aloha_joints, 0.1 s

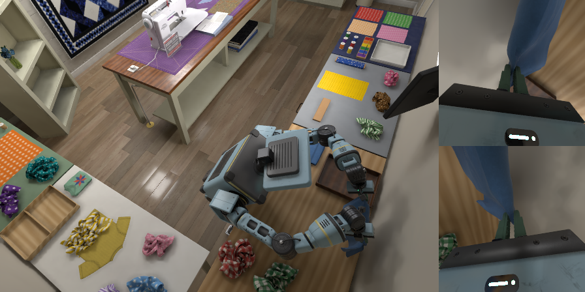R joints 140 17 -85 67 -100 87 -51, 683 -107 346, 53 1 -85, 83 19 52, 10. L joints 140 21 -83 78 80 -90 -23, 645 104 342, 52 0 -85, -84 -18 -52, 8. Torso joints 373. Base. Camera 323 -633 1576, -33 46 -82, 87 49 -8
[2.448, 0.369, -1.457, 1.369, 1.389, -1.577, -0.400, 0.07, 2.447, 0.302, -1.481, 1.171, -1.751, 1.523, -0.896, 0.09, 0.373, 0.000, 0.000, 0.000]

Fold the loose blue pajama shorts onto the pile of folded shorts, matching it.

[2.439, 0.344, -1.465, 1.293, 1.359, -1.540, -0.530, 0.06, 2.444, 0.312, -1.482, 1.197, -1.778, 1.506, -0.789, 0.05, 0.373, 0.000, 0.000, 0.000]
